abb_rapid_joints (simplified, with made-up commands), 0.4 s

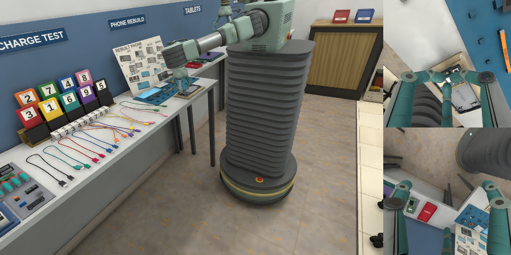R joints 103 53 -76 123 -119 133 114, 380 -246 1082, 0 0 -100, 0 100 0, 142, tips 0 -82 147, 71 41 147, -71 41 147. L joints 71 59 -85 120 -136 102 30, 404 289 833, 0 0 -100, 100 1 0, 12, tips 0 14 132, 12 -7 132, -12 -7 132. Torso joints 349. Base. Camera -298 1200 1310, 49 -68 -54, -84 -54 -8
T_ROB_R: MoveAbsJ [103.3,53.4,-76.4,123.2,-118.9,133.4,114.2], v10, fine, tool0;
T_ROB_R: g_MoveTo 142.1;
T_ROB_R: Set_thumb [0.0,-81.8,146.7];
T_ROB_R: Set_index [70.7,40.8,146.7];
T_ROB_R: Set_middle [-70.7,40.8,146.7];
T_ROB_L: MoveAbsJ [70.6,59.5,-85.3,120.0,-136.1,101.8,29.5], v10, fine, tool0;
T_ROB_L: g_MoveTo 12.2;
T_ROB_L: Set_thumb [0.0,14.2,132.5];
T_ROB_L: Set_index [11.8,-6.8,132.2];
T_ROB_L: Set_middle [-12.4,-7.4,132.3];
Set_torso [349.0];
Set_base [0.0,0.0,0.0];

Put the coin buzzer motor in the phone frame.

T_ROB_L: MoveAbsJ [71.5,58.6,-85.1,119.2,-135.7,102.6,29.2], v20, fine, tool0;
T_ROB_L: g_MoveTo 12.4;
T_ROB_L: Set_thumb [0.0,14.4,132.5];
T_ROB_L: Set_index [11.9,-6.9,132.1];
T_ROB_L: Set_middle [-11.8,-6.9,132.3];
Set_base [0.0,-0.1,0.0];
